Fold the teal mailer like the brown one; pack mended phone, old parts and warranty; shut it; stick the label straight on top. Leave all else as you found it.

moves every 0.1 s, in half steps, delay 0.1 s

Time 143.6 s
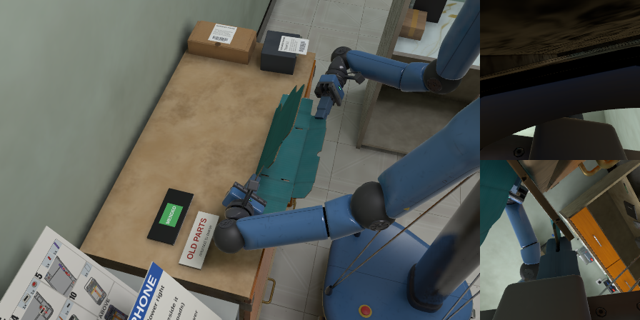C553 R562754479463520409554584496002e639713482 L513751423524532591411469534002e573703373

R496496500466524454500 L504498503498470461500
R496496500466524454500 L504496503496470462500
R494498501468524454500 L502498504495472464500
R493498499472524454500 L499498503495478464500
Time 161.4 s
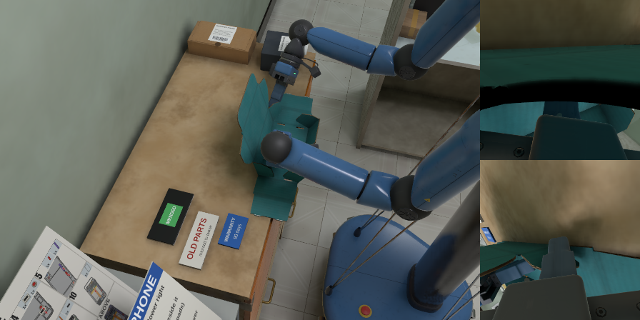C553 R530752488465570437533572561000e623710488 L533758452514580558519440578000e596711383

R508490445
R491500442
R476514447
R467522456
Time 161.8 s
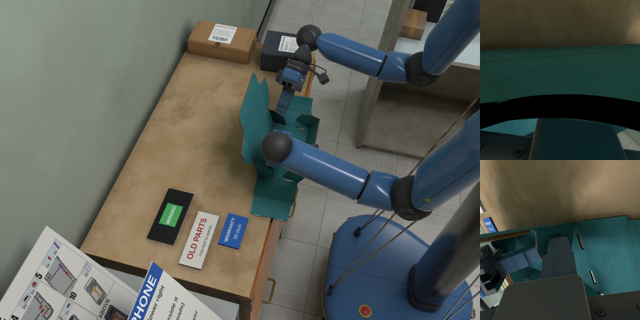C553 R531751476465570437533572561000e625711485 L533758452513580558519440578000e596711383

R475516477
R495504498
R526490529
R552480559
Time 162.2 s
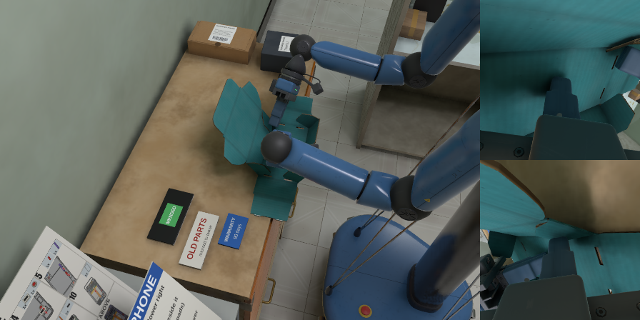C553 R528753472466569437533572561000e625711485 L533758452514580558519440578000e597711383

R559480569504494503500
R555488560510486506514 L502508499
R534488537516476510500 L501472497
R514484511523468515524 L500434496495500503510
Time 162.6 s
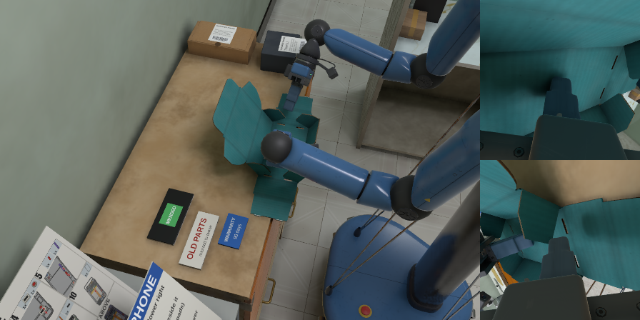C553 R541749486467571438526570567000e630712485 L533757451514580558519441578000e597711383

R504480500527464518500 L497428486486496516500
R505480497527462518535 L499450471479492529518
R508480498525462519500 L500472464473490536500
R506482499525464519520 L497484463471490537516
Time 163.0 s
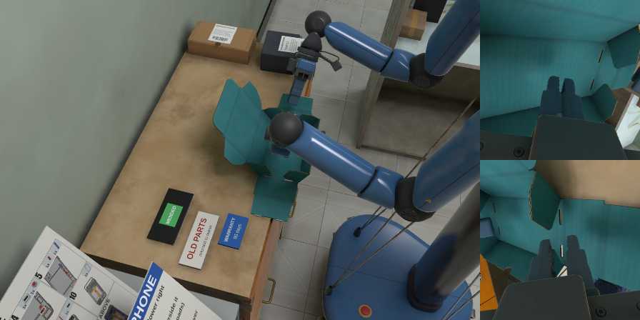C553 R542745486473579445496556582032e629712485 L532744447499588548523454586018e602712382

R503482501527464518500 L495488464471490537500
R502482499526464516509 L495488462472490538512
R500486496524462517500 L494488461472492538500
R499490494523462515508 L494490456473492536500
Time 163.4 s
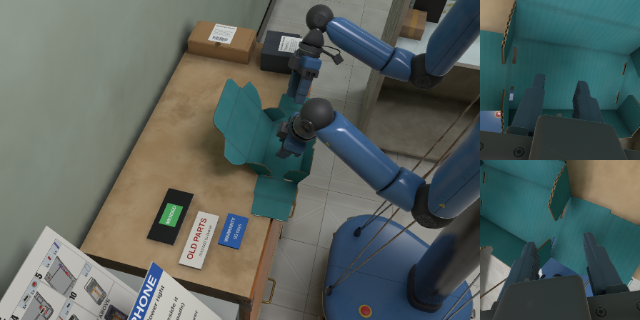C553 R543741486476586454465537586054e628712484 L531741439469591526526482595040e611713377

R500494491521462516500 L487504448479492529500
R498498487521460514508 L478524444487494518500
R497500486522458513500 L477544462493498508500
R496500488522458513508 L481552489
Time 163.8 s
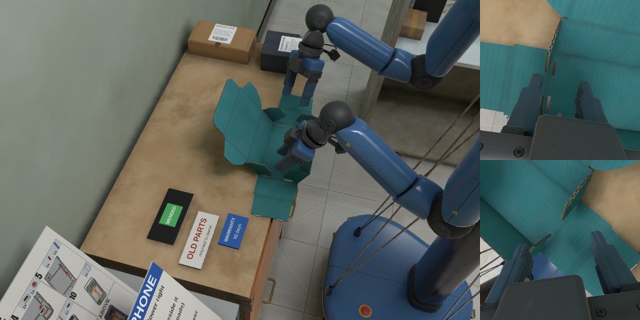C553 R542740484479590462436517575070e627712483 L528744428452587512523500597040e617713373

R495502489520460513500 L489534501
R495502489520460513507
R496500488522460513500 L501500502
R498498487522460513508
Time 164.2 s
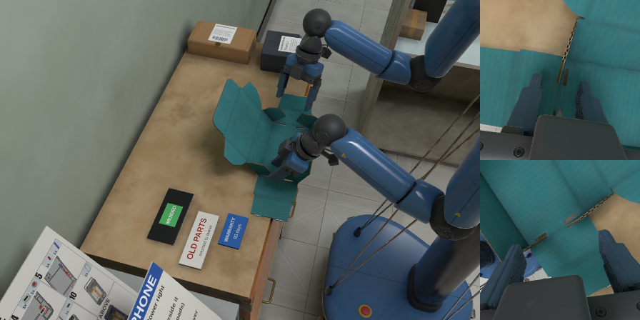C553 R541740481480594471415498552085e627712482 L526750428452587512524500597040e617713373

R497498486521460514500
R496500488520462513500
R496500493513476507500
L500500500
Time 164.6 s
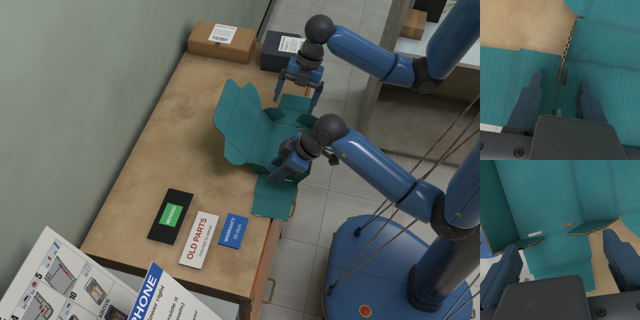C553 R541740478478596480404484524093e627712480 L526750428452587512523500597040e617713373

hold
hold
hold
hold
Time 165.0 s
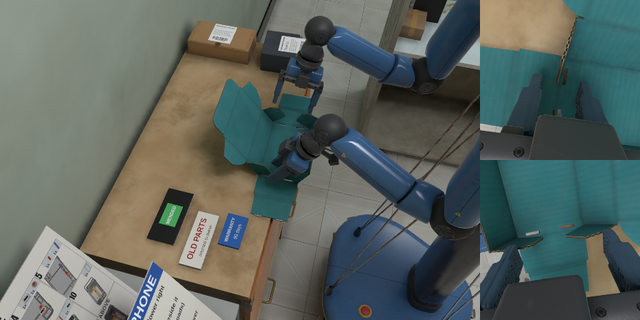C553 R541740478478596480404483523093e627712481 L526750428452587512524500597040e617713373

L502500499
R503498501 L504500498
hold
hold
hold
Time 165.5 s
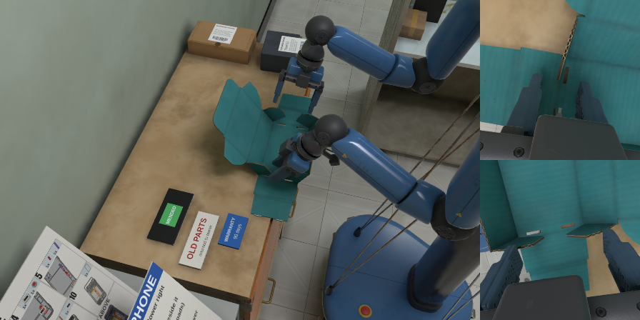C553 R541739478478596480404483523093e628712480 L526750427452587512523500597040e617713372

R499514498499500480500
R498524496498500465500
R496524497501500475500
R497522499502500490465
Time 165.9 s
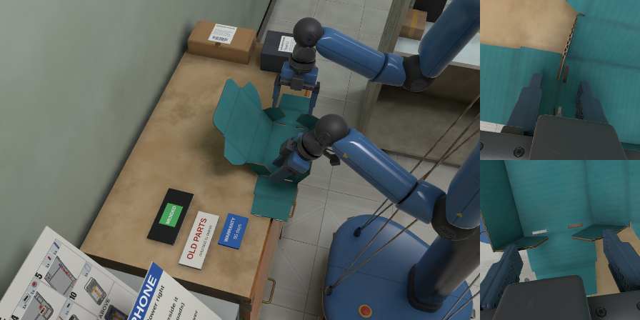C553 R540744478495598480403499523093e620710481 L526750427452587512523500597040e617713372

R502512499
hold
R504510500499500498500
R500508500
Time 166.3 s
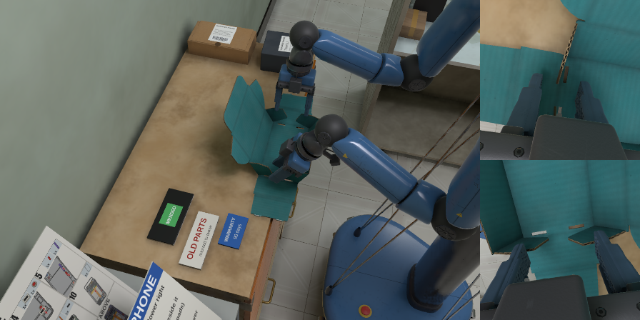C553 R541745478494598480403499523060e620710481 L527750427451587512523500597040e617713372

hold
R500502500499500498535
R504494498
R505486497
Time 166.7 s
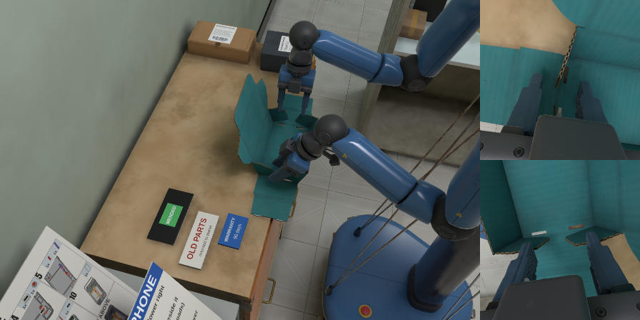C553 R541744478495598480403500523058e620710481 L526750427452587512523500597040e617713372

R504488498
R502496499
R502508499
R502518499
